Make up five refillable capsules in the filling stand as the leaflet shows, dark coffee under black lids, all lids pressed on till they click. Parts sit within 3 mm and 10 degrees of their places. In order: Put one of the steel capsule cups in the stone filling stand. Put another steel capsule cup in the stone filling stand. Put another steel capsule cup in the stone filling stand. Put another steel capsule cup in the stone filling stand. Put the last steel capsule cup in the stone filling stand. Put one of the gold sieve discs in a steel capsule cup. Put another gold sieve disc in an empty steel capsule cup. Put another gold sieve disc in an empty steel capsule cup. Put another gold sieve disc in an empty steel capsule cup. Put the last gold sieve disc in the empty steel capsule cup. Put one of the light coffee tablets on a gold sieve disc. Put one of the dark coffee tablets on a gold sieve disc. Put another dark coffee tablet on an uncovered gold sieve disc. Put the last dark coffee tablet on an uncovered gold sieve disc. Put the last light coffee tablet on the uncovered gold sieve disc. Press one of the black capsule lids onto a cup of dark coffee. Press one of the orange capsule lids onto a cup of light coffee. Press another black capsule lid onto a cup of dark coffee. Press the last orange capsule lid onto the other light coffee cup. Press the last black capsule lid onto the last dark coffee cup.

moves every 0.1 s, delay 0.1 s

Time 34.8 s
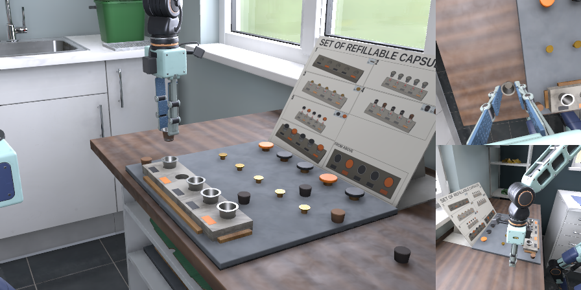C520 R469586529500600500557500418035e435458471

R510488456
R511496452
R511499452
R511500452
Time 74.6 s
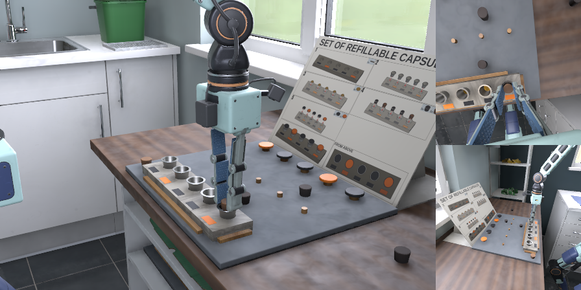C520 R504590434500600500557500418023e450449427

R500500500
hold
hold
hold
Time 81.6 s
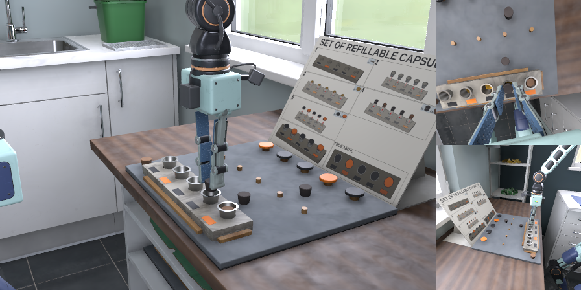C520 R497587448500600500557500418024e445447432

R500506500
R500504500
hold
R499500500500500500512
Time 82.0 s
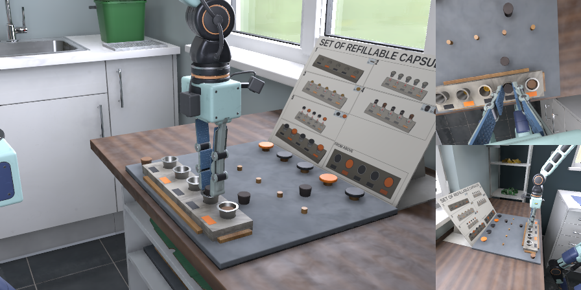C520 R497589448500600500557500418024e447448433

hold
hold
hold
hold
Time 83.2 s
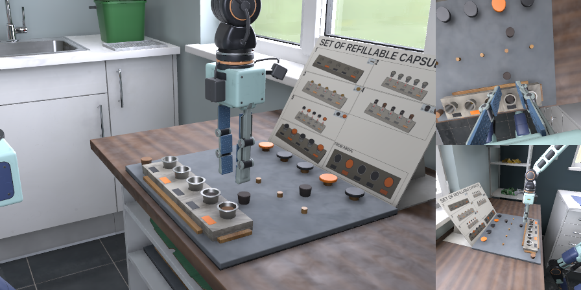C520 R508586454500600500557500418040e449450434

R508516503
R501509500
hold
R500500500
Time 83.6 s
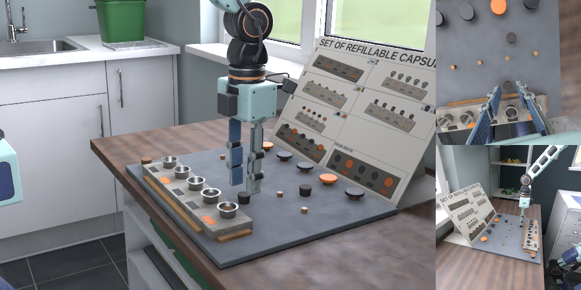C520 R512592455500600500557500418040e456455437

hold
R500501500
R500508501
R500515501
R500512501
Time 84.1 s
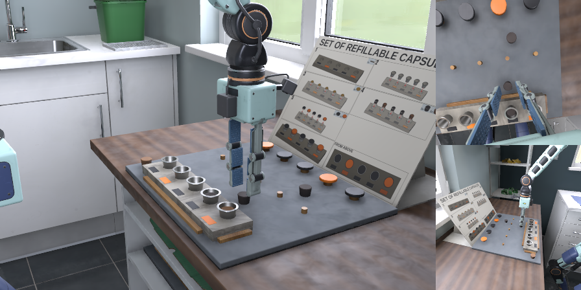C520 R512593456500600500557500418040e457456437

R500505500
hold
hold
R500500500500500500483
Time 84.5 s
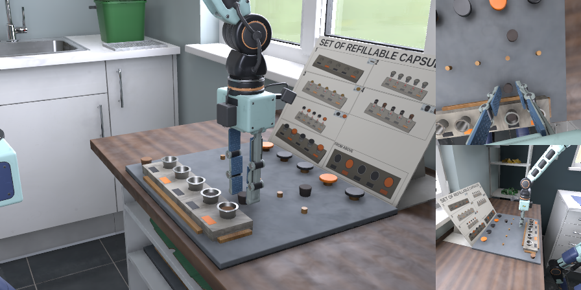C520 R512596456500600500557500418040e459458438

hold
hold
hold
hold
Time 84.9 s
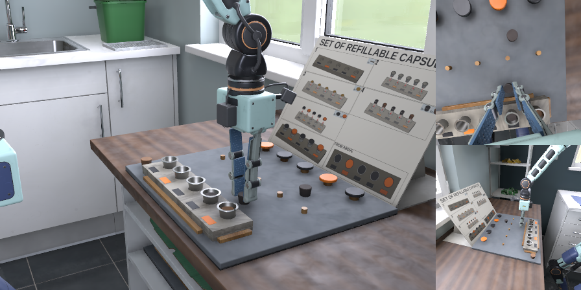C520 R512596456500600500557500418023e459458438

hold
R500495500
R500487500
R498473501
R495461502
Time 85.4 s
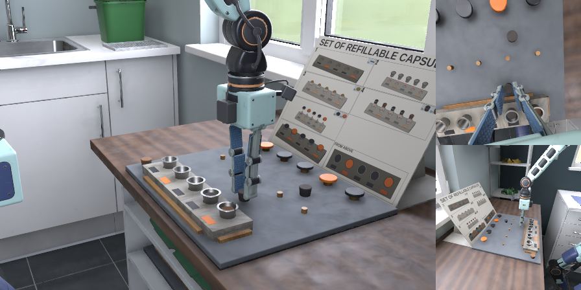C520 R512594456500600500557500418023e457456437

R483463506
R472471511
R464489514
R462503515
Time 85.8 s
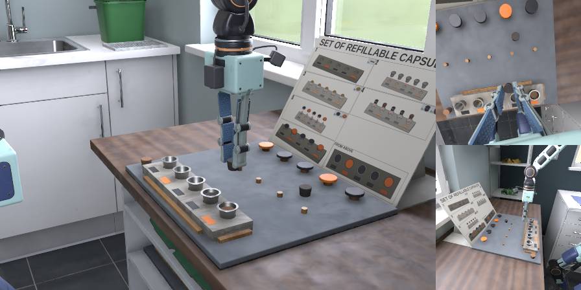C520 R505579458500600500557500418023e445447435

R470509512
R482507507
R492504503
hold
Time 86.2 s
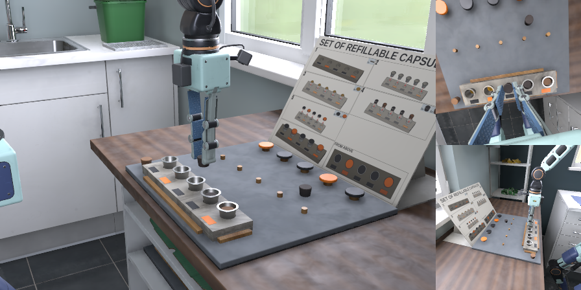C520 R492581463501600500557499418023e439444437

hold
hold
R496507497
R493513495
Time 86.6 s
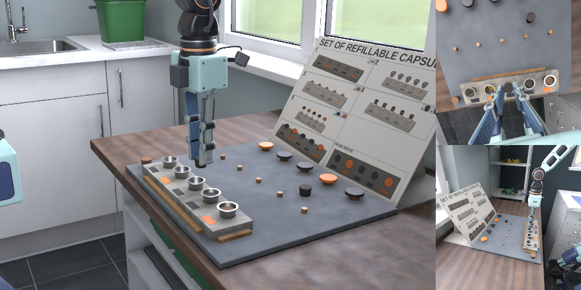C520 R491581463500600500557500418023e439444437

R494515496
R497512498
R499510499
R500509500
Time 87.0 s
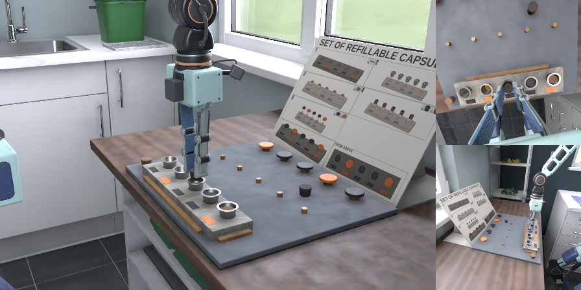C520 R489587462500600500557500418023e441446438

R500506500
R500503500
hold
R500500500500500500512
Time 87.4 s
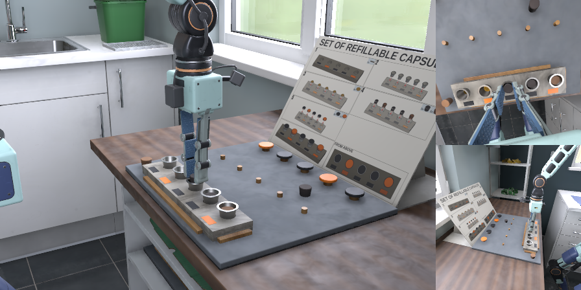C520 R489589462500600500557500418023e443447439

R500500500
hold
hold
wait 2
R501493500
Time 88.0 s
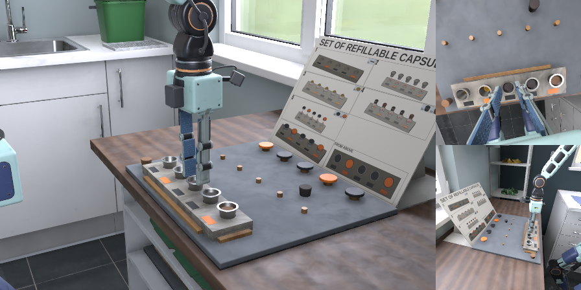C520 R489589462500600500557500418036e443447439

R504487500500500500504
R519483501
R537484501
R548490501
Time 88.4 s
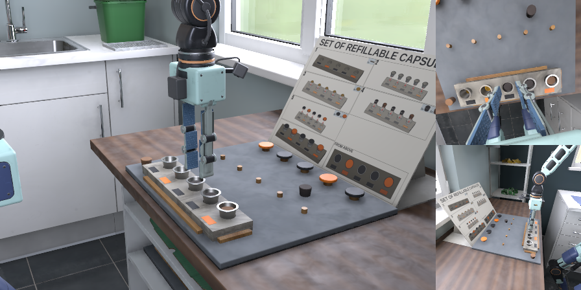C520 R492585462500600500557500418040e442446438

R551496501
R551499501
R551500501
R551501501
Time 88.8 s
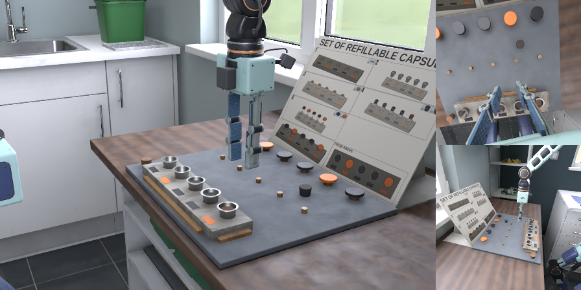C520 R514582463499600500557500418040e453453438

R550504501
R545513501
R537521501
R522522501
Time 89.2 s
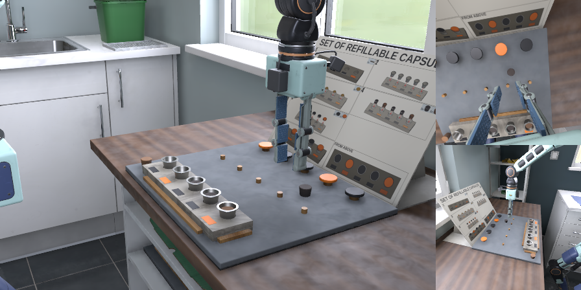C520 R535584463499600500557500418040e466466440

R509518500
R502509500
hold
hold
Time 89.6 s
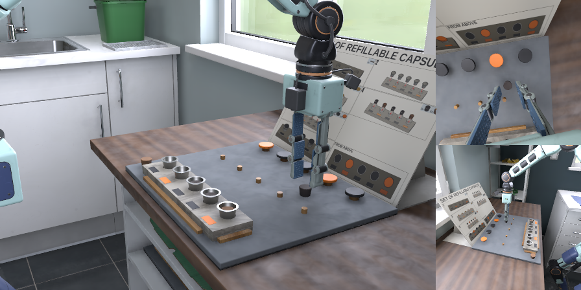C520 R541592463499600500557500418040e472473441

hold
R499508501
R499515501
R499513501
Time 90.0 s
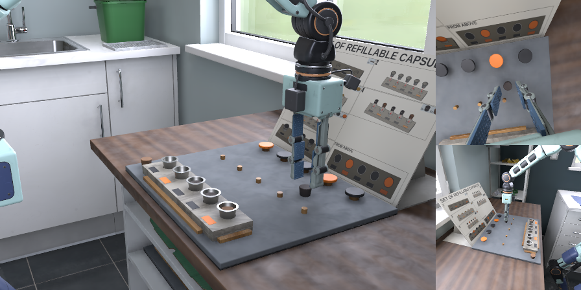C520 R541593464500600500557500418040e472473441

R500505500
R500501500
R500501500500500500483
hold
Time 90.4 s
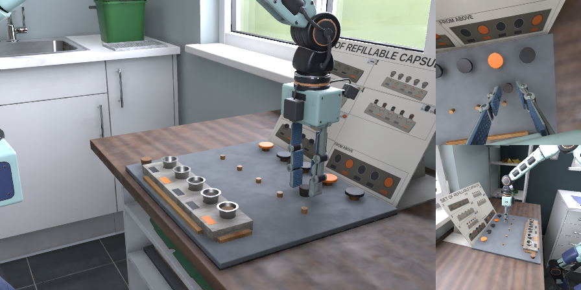C520 R541596464500600500557500418040e473475442

hold
hold
hold
hold
R500494500
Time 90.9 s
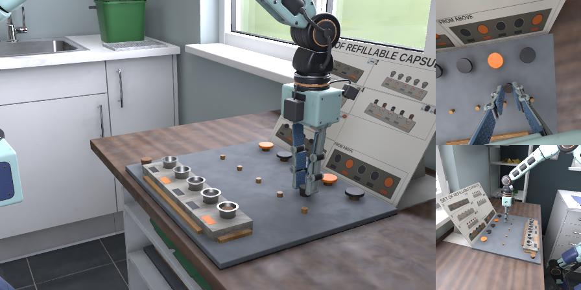C520 R541597464500600500557500418023e473475442

R499487501
R496472502
R490460504
R478461509
